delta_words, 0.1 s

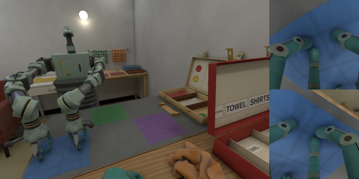R -455 469 456, 0 100 1, -35 -1 94, 26, tips 0 -39 146, 10 6 147, -11 6 147. L -304 469 510, 0 100 1, 35 1 -94, 26, tips 0 39 147, 10 -6 147, -10 -6 147. Base. Camera 484, -1 34 94, 100 3 0

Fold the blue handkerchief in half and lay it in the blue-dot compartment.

R down 3 tipaway 0 close 1t500500500i500500500m501500500 L down 2 away 1 tipaway 0 close 9t500487500i500500500m500500500 B500500500
